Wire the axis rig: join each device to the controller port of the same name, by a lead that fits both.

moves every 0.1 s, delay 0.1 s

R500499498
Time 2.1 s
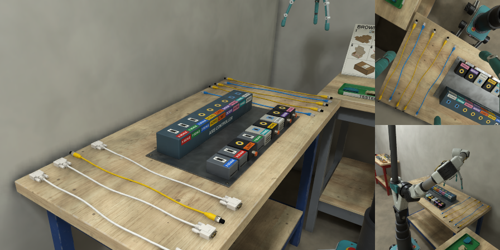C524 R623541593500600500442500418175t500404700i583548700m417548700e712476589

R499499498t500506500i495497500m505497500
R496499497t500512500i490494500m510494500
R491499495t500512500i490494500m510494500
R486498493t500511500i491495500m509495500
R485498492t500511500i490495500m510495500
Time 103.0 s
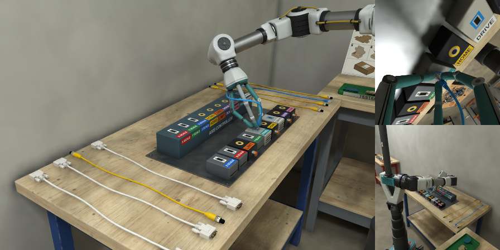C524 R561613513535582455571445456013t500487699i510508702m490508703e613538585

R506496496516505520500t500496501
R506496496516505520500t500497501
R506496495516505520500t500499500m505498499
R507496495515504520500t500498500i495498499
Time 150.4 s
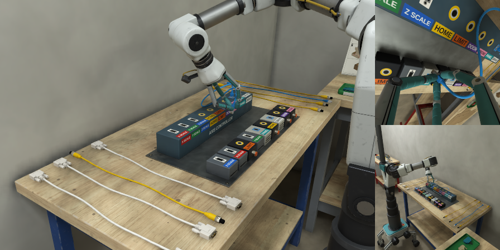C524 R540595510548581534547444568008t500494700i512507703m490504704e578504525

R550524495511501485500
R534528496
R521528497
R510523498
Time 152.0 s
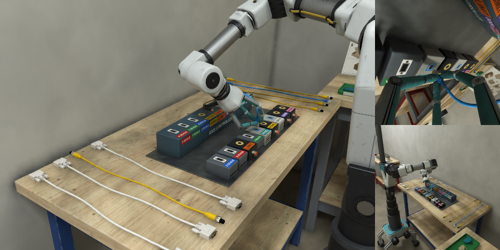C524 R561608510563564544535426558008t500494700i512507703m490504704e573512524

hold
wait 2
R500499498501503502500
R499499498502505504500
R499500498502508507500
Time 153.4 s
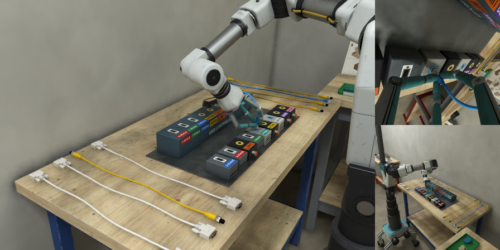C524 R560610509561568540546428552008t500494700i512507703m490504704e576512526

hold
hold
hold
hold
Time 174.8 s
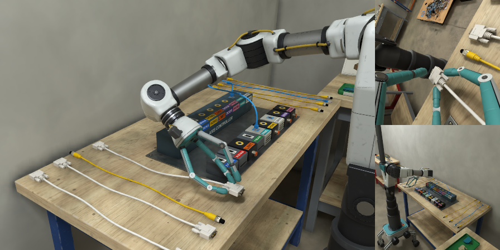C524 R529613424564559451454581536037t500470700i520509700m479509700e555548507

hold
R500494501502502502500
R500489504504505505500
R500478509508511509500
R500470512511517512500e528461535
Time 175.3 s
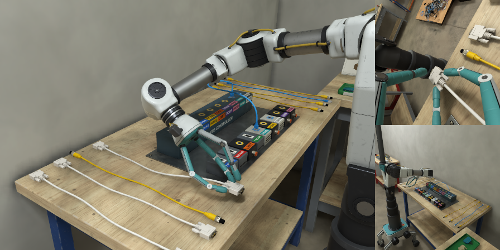C524 R529612424563560450453580538037t500470700i520509700m479509700e556547509

R500463515514521514500
R500460516517523515500
R499459515518523515500
R498459515519524514500
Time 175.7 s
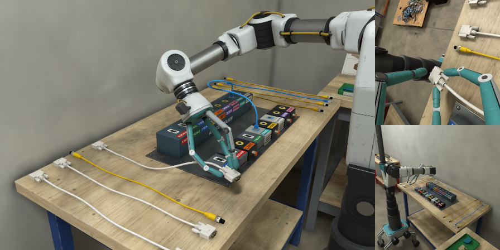C524 R528603429543575449452567557037t500470700i520509700m479509700e566533520

R497459514520524512500
R496461515521524511500
R494466518522523509500e517442501
R492473522522523508500e515443497
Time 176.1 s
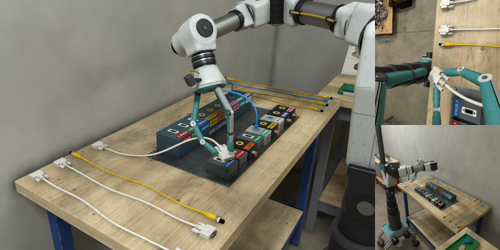C524 R525592435520589459462545581037t500470700i520509700m479510700e575516525

R488483530523524507500e511451494
R485491537523524506500e507456490
R482498542524524504500
R480501544524524503500
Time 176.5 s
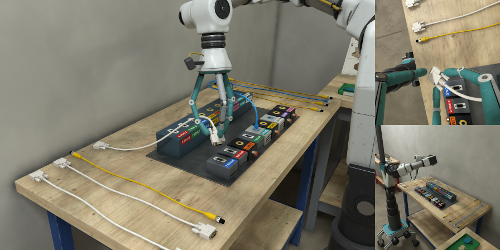C524 R522586443505597476479525595037t500470700i520509700m480510700e578499524

R479503545524524501500
R478503546524524500500
R478504547524523498500
R477504547525523497500
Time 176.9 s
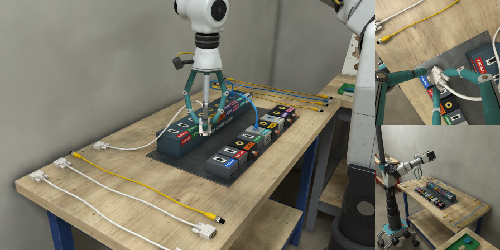C524 R515587459500600500504500600037t500470700i520509700m479510700e575490518

R476504548525523495500e469488469
R476505548524524494500e465495467
R475505549523524492500e463502466
R475507549522523491500
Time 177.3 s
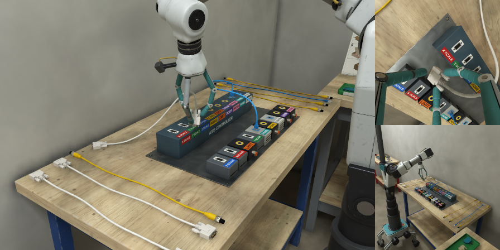C524 R507589478509596528531471591037t500470700i520509700m480510700e566486509

R476509548520521491500
R479512544517518492500
R484515534513512494500
R490519524508507497500e483525493
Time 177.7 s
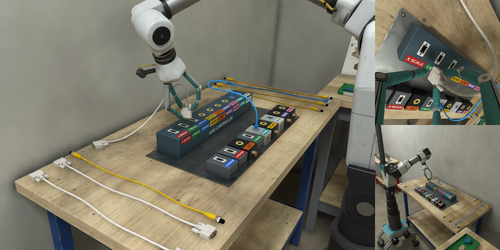C524 R502591493525587542545451575037t500470700i520509700m480510700e554490499

R495517513e491524502
R498513505502501500500e496519505
R500508501e499513505
Re499507502
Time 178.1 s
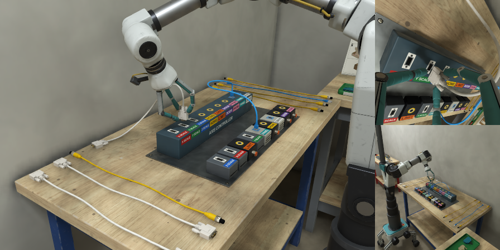C524 R498596501532582547549443566037t500470700i520509700m480510700e550498498

hold
hold
hold
R500500498503500500500
R500502497505500500500
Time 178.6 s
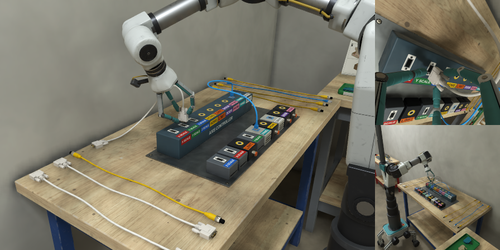C524 R498598501532582547549443566037t500470700i520509700m480510700e550499498

R501504497507501500500
R501505497507501500500
R501505498
R501505498
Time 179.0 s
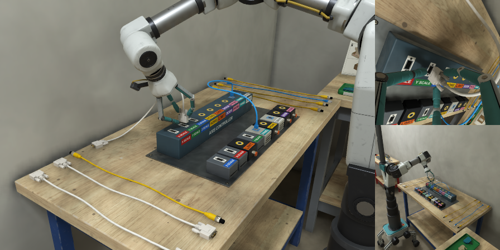C524 R499599501532579552550439562037t500470700i520509700m480510700e548499496

R500503499502500500500
hold
hold
hold
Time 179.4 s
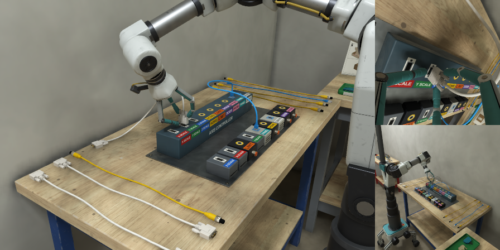C524 R499600501533578554550438560037t500470700i520509700m480510700e547500495

R501499498
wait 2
R501500498
R501502498
R501503498
R501503499
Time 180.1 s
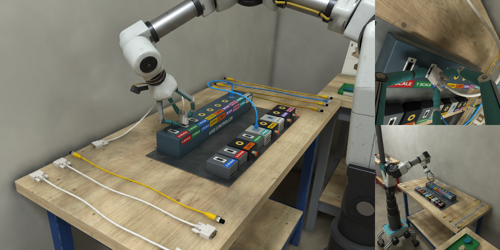C524 R499600501532578554550437560037t500470700i520509700m480510700e547501495

hold
hold
hold
R500499498
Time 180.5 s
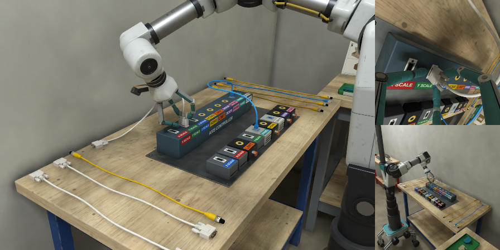C524 R499601501532578554550437560037t500470700i520509700m480510700e546501495

hold
hold
hold
hold
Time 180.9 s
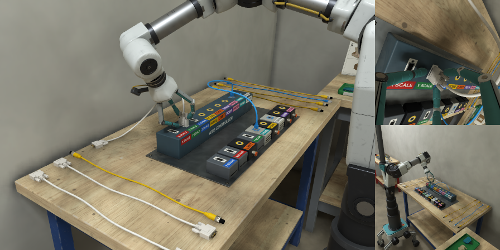C524 R499602501532578554550437560037t500470700i520509700m480510700e546501495

Rt500501500i488496499m511496499
Ri477489492m523489492
hold
Ri476492491
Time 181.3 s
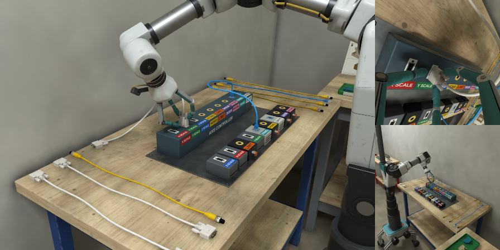C524 R499601501533578554550437560035t500471700i520507701m480508701e546501495

Ri476495492m521494493
hold
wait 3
R501500498499500501500
R502500500497500502500
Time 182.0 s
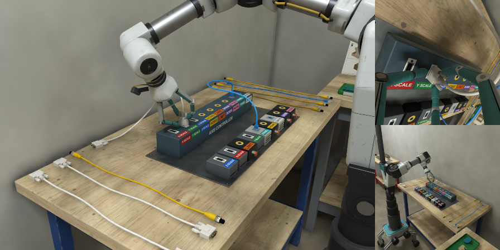C524 R499601501533578554550437560034t500471700i520505700m480506700e546501495

R503499501493499505500
R504498502488499508500
R504497502483498511500
R505497503481498513500
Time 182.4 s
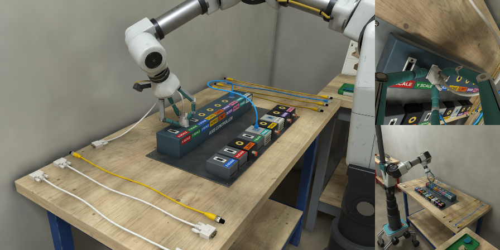C524 R499601502528583548552445565034t500471700i520505700m480506700e550500499

R505497503480498514500
R505499503481499514500
R503502502485499511500
R502506500
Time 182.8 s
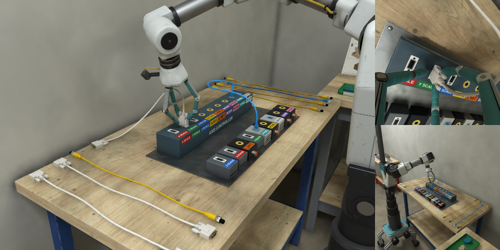C524 R499601502514594531558467575034t500471700i520505700m480506700e563498512

R501510499495499503500
R500513498
R500514498
R501512499
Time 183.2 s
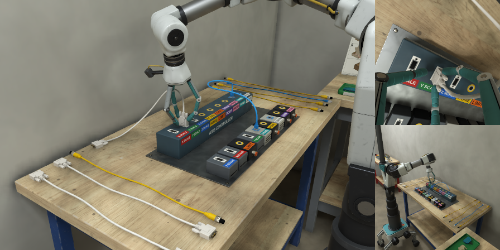C524 R499603502510596526558474577034t500471700i521505700m481506699e568499517

hold
R501509499
hold
hold
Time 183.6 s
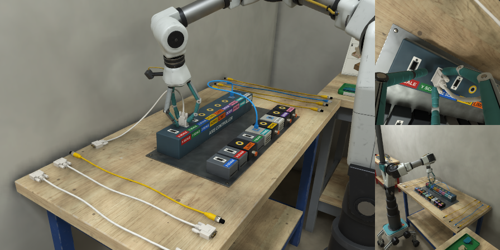C524 R499603502510596525558474577034t500471700i521505700m481506699e567500517

hold
R502506500496500502500
R502504501493500505500
R504502502488499508500
R504501502485499511500
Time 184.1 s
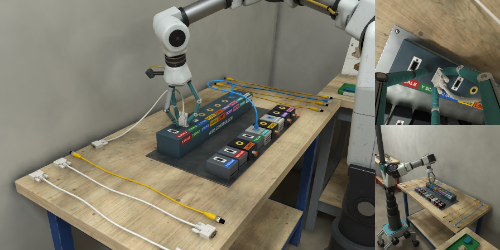C524 R499603502507597522559478578034t500471700i521505700m481506699e569500518

R504501502485499511500
R504500502487499509500
R503501500491499506500
hold
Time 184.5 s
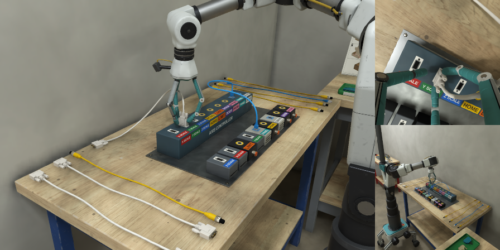C524 R500603502496600507559496580034t500471700i521505700m481505699e580503526

hold
hold
hold
Ri505510500m494510501
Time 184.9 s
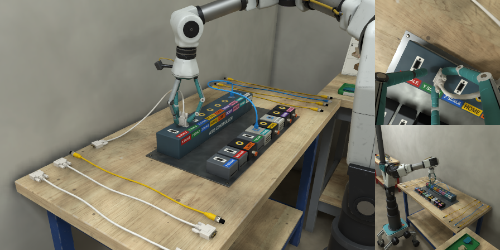C524 R500603502495600505559500581034t500471700i521505700m481506699e583504528

Ri506512500m493512501
Ri505513499m492512500
Ri503508499m497503500
Ri499499500m501498500
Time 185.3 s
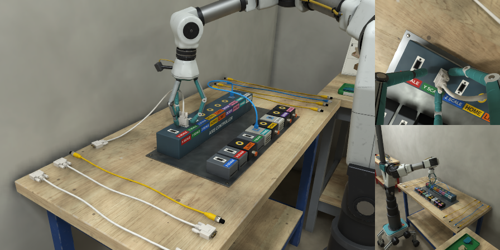C524 R500604502495600504559500581049t500471700i526518699m474518699e583505528

Ri498496500m502497500
hold
Ri499498500
hold
Ri499498500
R500499499
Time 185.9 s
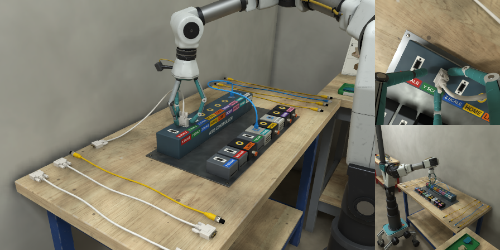C524 R500604502495600504559500581045t500471700i525514699m475515699e583505528

hold
R500497499i498499500
R500494499499500499500i499500500
R500490499
R500486499498499498500
R500484499498499497500
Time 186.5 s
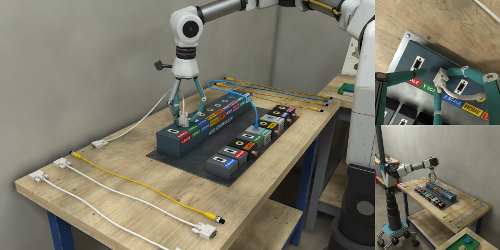C524 R500603502495600504559500581045t500471700i525514699m475515699e583505528

R499482500498499497500
R499483500498499497500e498496498
R499485500498499497500e499495498
R500489499
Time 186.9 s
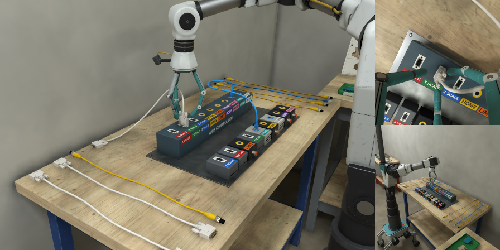C524 R499598502498600501558500581045t500471700i524514699m475515699e583503528

hold
hold
hold
hold
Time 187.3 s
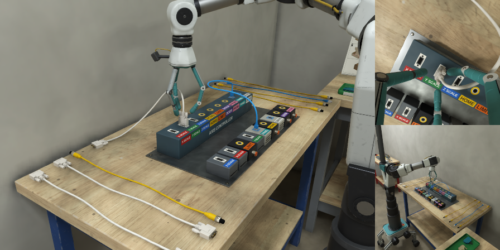C524 R499595502500600500558500582044t500471700i524514699m475515699e583502527

R500498501t500506500i495498500m504497500
R500498503t500511500i490495500m509494500
Rt500512500i490494500m510494500
R500498501t500512500i490494500m510494500
Rt500501500i499499500m501499500
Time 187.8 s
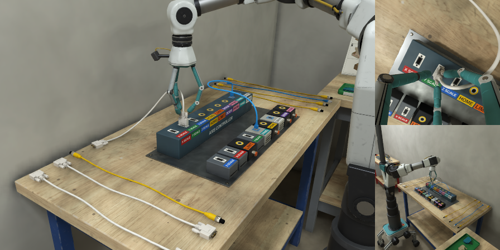C524 R499595503500600500557500582024t500482700i516509699m483510699e583502527

Rt500511496i486492495m514492495
Rt500503500i498499500m502499500
Rt500503501i498499501m502499501
Rt500505499i490495497m510496497
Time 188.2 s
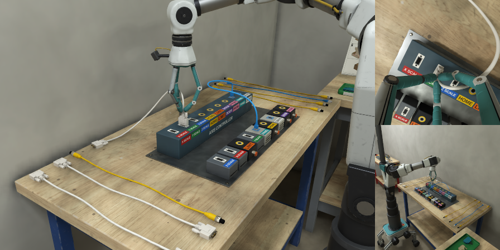C524 R499595503500600500557500582004t500492698i508504698m491504698e583502527

Rt500520491i473485487m527485487
Rt500501500i497499499m503499499
Rt500495502i502503501m500502501
Rt500494503i503503502m499502502
